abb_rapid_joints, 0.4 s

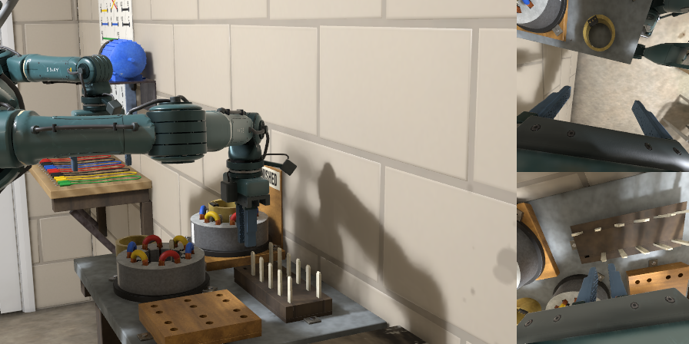R joints 92 28 -99 81 93 -83 -130, 531 -135 953, 0 0 -100, 4 -100 0, 20. L joints 118 69 -108 128 -78 90 -32, 348 268 1047, 2 1 -100, -100 0 -2, 110. Torso joints 418. Base. Camera -1 -1438 1367, 39 90 -20, 92 -40 -2
T_ROB_R: MoveAbsJ [91.9,28.1,-98.7,80.6,92.8,-82.6,-130.2], vmax, fine, tool0;
T_ROB_R: g_MoveTo 20.0;
T_ROB_L: MoveAbsJ [117.8,68.5,-107.9,128.0,-78.3,90.2,-32.1], vmax, fine, tool0;
T_ROB_L: g_MoveTo 110.0;
Set_torso [417.9];
Set_base [0.0,0.0,0.0];

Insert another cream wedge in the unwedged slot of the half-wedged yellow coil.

T_ROB_R: MoveAbsJ [91.7,28.3,-98.7,80.0,92.7,-82.5,-129.3], vmax, fine, tool0;
Set_base [0.0,0.1,0.0];
